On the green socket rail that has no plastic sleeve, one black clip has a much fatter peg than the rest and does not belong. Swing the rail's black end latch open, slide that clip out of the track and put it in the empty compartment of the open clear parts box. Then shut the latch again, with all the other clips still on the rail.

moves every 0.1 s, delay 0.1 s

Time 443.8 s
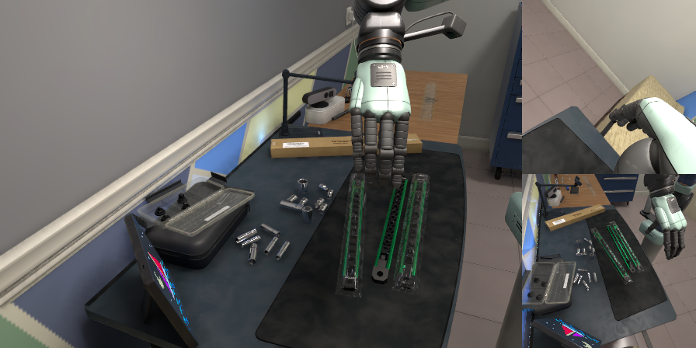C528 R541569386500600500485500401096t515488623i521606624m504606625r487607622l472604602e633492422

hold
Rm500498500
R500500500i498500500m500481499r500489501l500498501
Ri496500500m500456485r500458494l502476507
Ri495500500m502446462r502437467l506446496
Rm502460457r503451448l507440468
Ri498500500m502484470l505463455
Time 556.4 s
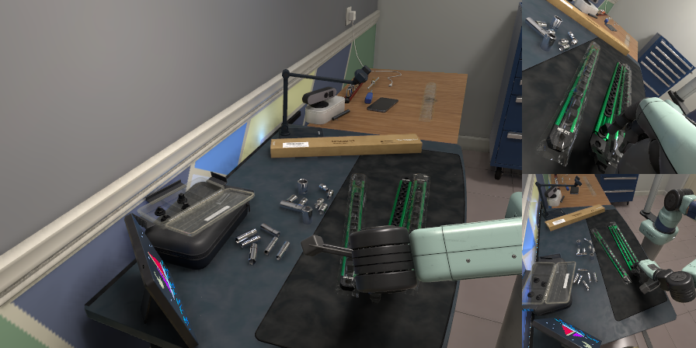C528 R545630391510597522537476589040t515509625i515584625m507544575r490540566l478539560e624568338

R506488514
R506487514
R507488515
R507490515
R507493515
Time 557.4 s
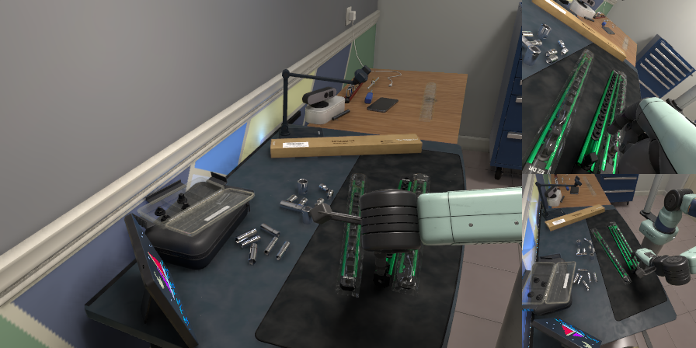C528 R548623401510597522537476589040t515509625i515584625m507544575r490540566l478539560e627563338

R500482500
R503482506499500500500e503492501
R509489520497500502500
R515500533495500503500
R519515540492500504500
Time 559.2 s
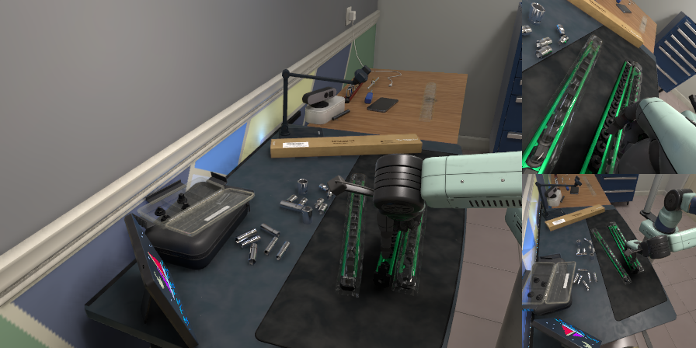C528 R555630417502600506538494592040t515509625i515584625m507544575r490540566l478539560e626555341

R500514498499500500500
R500513499
R500512499
R500514499t499497500i500502500
R500516499e497509498
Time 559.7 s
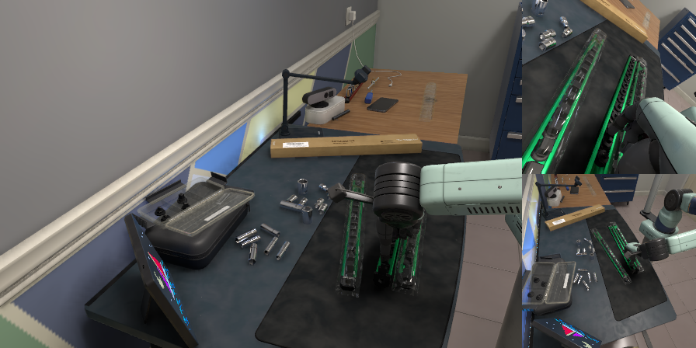C528 R555634417502600506539494592038t516511625i514583625m507544575r490540566l478539560e625557340

Rt499496499
Ri502502501
Rt499495499
Rt499494500
Rt499493500
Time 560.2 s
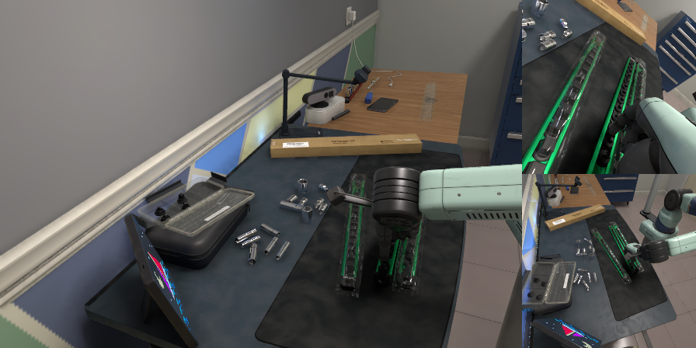C528 R555634417503600508539492592037t516512624i514583625m507544575r490540566l478539560e625558340

Ri503503502
R502515498t499482499i504513501
R502516498497498501500t499473498i505523499
R501517497t499468495i506527497
R501517497497498500500t499465491i505527495
Rt499463488i505530492
R501518496t499462487i505532491
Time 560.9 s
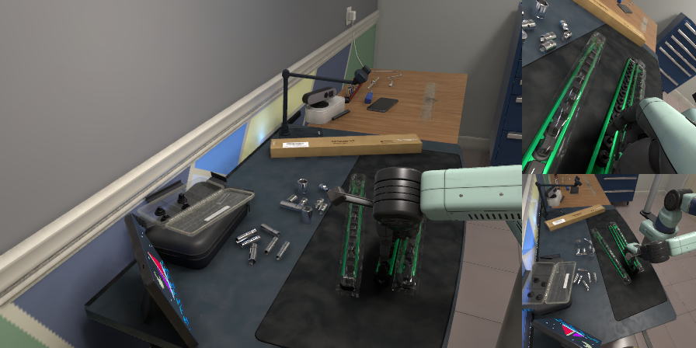C528 R555634417503600508538491592041t516508626i516584627m507544575r490540566l478539560e625558340

Rt496462487i504534491
R500517494t499459486
R500517494t494456484i504533492
R500517493t496453481
R500517493t500449479
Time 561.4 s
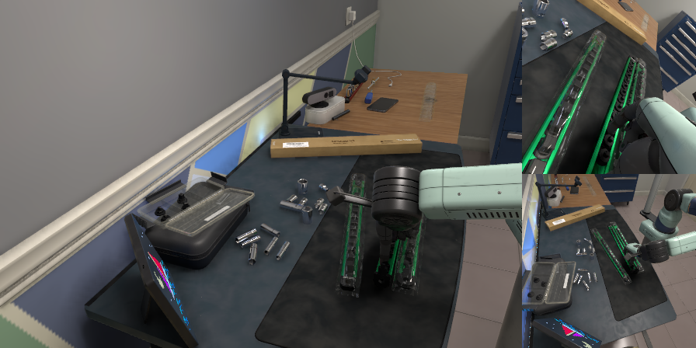C528 R555634416503600507538492592039t516511628i517587626m507544575r490540566l478539560e625558340

R499517493t500447477i504532491
R499517493i503532491
R498517492
Rt499446477i502531492
R498517491
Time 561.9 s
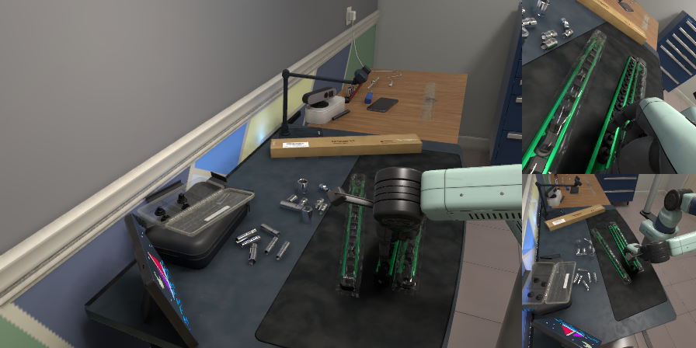C528 R555634416502600507538493592038t516513628i517589626m507544575r490540566l478539560e626558340

Ri501529492
hold
R499516493
hold
Rt499443478i500526493
hold
Ri500525493
Rt499443478
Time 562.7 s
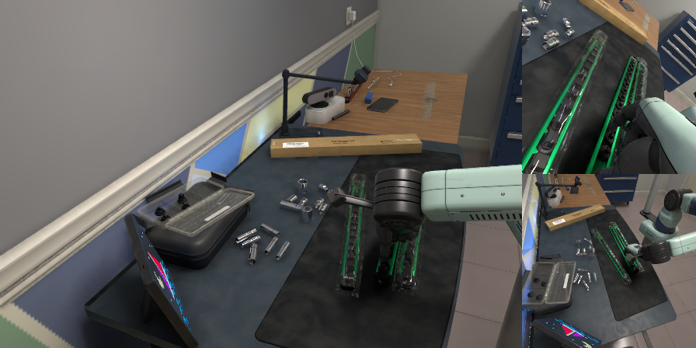C528 R554634415502600507538493592037t516516628i516592626m507544575r490540566l478539560e626558340

Ri500524492
Ri500525492
Rt500444478i500524493
Rt500443477i499523494
Ri499522494
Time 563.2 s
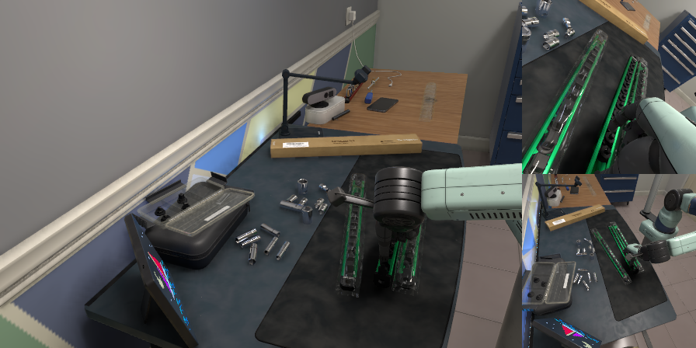C528 R554634415502600507538493592038t516515628i516591626m507544575r490540566l478539560e626558340

Rt501443477
hold
Ri499522495
Rt500444478i499522495
Ri499523494
Rt499444478i499524492
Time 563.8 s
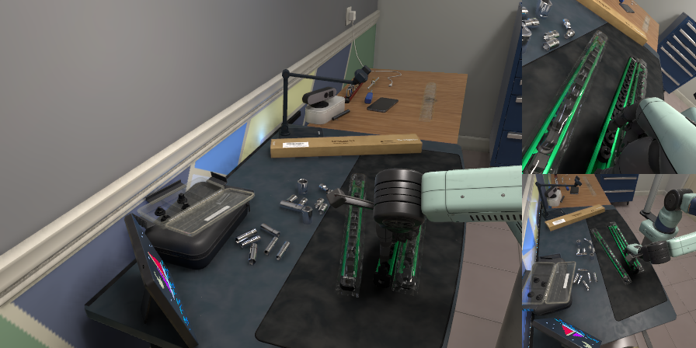C528 R554634415502600508537492592038t516514628i516591627m507544575r490540566l478539560e626558340

Ri499525491
Ri500527491
Ri500527493
Rt502448478
Rt503447478i501527494
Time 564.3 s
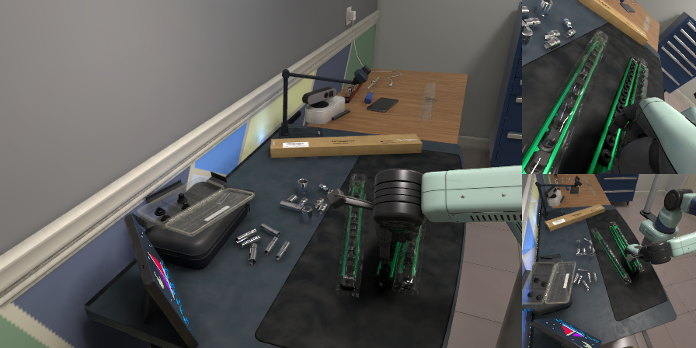C528 R554634415502600508537492593040t513511628i515587626m507544575r490540566l478539560e626558340

hold
Rt501448478i501528493
Rt502448479
Ri502529493
hold
Ri502530492
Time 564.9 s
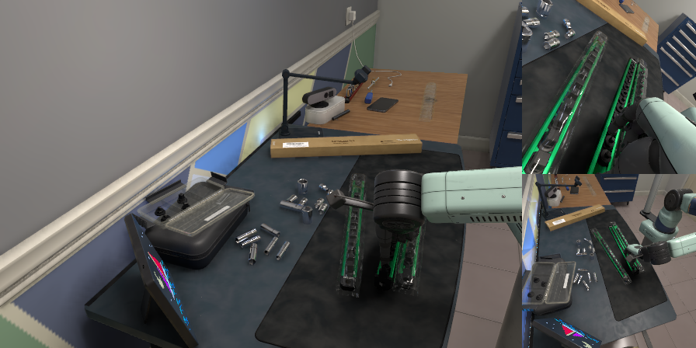C528 R554634414503600508537491592040t514511627i515588627m507544575r490540566l478539560e626558340

Rt502448479i502532490
hold
Ri502532490
Ri502533489
Rt503447478
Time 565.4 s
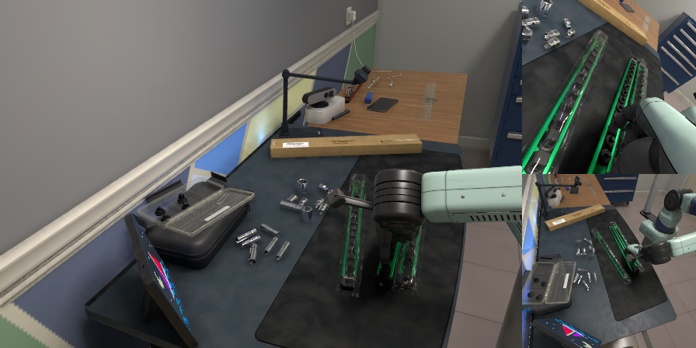C528 R554634415502600507537492592040t514511627i516588626m507544575r490540566l478539560e626558340

Ri503534490
hold
Ri503533491
Rt504447478i503532491
hold
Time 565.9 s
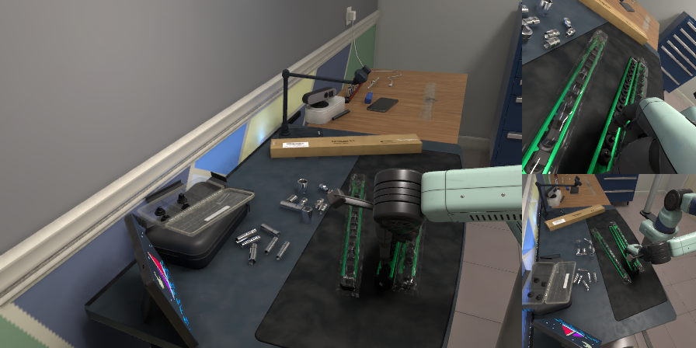C528 R554634414503600507537492592040t514511627i516588625m507544575r490540566l478539560e626558340

Ri502531492
Rt504447478
Rt505447478i502531493
hold
Ri502530492
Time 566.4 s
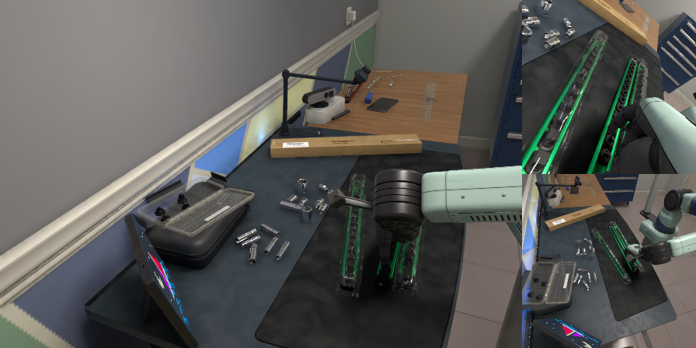C528 R554634414503600508537492592040t514511627i516588627m507544575r490540566l478539560e626558340

Rt506446478
R500517496496500501500i502531490
R500516496494500502500t507446478i502532490
R500516496492500503500i502533490
R500516497492500503500t508446478i502533489
R500516497491500503500
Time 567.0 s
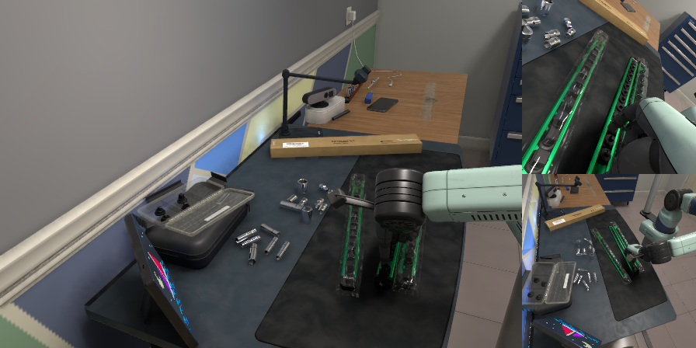C528 R554634414502600506537494593040t516511627i516589627m507544575r490540566l478539560e626557340

R500517498491500503500t508446478i502532488
Ri502533487
Ri502535485
Ri503537484
Ri503539483
Ri503540481
Rt508446477i503542479
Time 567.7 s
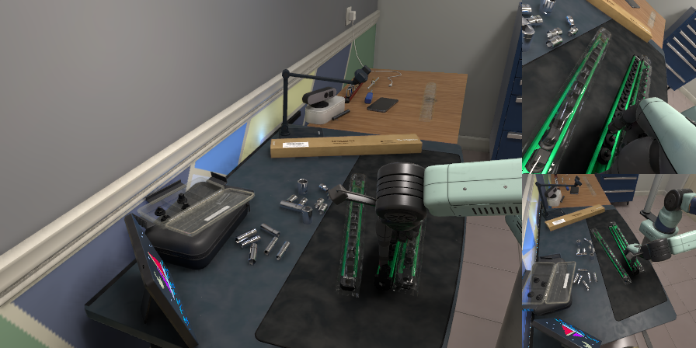C528 R554634414500600504536497593042t516511628i515591627m507544575r490540566l478539560e627555340

Ri504543479
Rt509446478
hold
hold
Rt510445477i505542479
Rt510445477i505542479
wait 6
